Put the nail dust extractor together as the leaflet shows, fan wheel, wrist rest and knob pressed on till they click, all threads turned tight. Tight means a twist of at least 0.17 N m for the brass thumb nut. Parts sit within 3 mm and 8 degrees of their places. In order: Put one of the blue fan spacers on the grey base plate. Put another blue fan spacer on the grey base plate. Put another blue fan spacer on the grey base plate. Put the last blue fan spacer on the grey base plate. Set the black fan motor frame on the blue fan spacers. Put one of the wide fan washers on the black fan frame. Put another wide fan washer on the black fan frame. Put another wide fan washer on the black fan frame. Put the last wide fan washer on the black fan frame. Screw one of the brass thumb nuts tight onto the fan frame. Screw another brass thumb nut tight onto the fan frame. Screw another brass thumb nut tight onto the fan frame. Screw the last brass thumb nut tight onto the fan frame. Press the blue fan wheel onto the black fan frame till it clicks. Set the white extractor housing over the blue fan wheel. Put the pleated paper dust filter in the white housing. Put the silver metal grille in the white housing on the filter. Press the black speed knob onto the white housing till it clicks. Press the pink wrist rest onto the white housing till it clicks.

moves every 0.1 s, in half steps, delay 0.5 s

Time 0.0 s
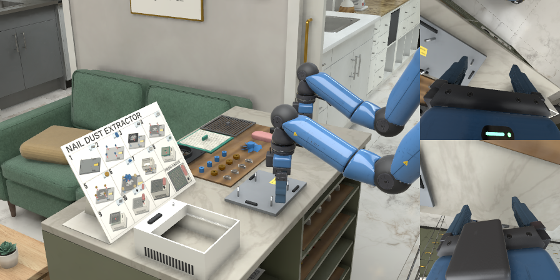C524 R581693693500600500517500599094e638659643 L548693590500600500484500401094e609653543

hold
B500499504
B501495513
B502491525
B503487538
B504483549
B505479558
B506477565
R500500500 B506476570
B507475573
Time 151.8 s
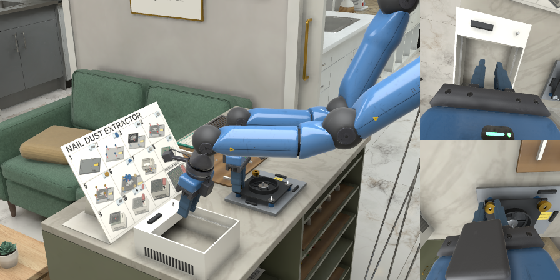C524 R518705619500600500558500582022e598646631 L481685554474595517553500585024e575620536

R502498500500608500500
R502498500500608500500
R502498500500608500510
R502498500500608500500
R502498500500600500500
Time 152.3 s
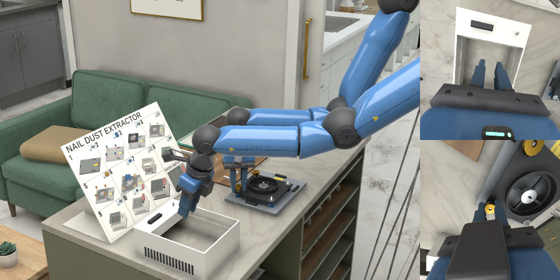C524 R518705619500600500600500491022e598646631 L481685554474595517553500585024e575620536

R502498500500562500500
R500498500500520500500
R500500500
hold
hold
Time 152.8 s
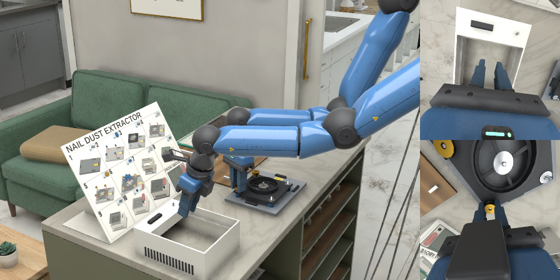C524 R518705619500600500544500410026e598646631 L481685554474595517553500585024e575620536

hold
R500500500500456500500
R502498500500414500500
R502498500500400500500
R500500500500398500500
R500500500500398500500
R500498500500398500500
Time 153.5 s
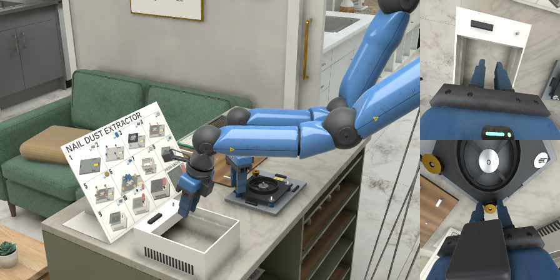C524 R518705619500600500541500409032e597646631 L481685554474595517553500585024e575620536

R500500500500398500500
R500500500500400500500
R500498500500400500500
R502498500500398500500
R502500500500398498500
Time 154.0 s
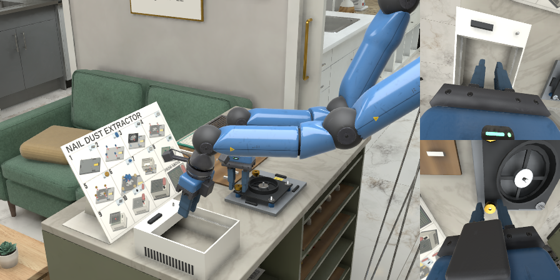C524 R518705619500600500598500482032e598646631 L481685554474595517553500585024e575620536

R500500500500398498500
R500498500500398500500
R500500500500398500500
R500500500500398500500
R500498500500398500500
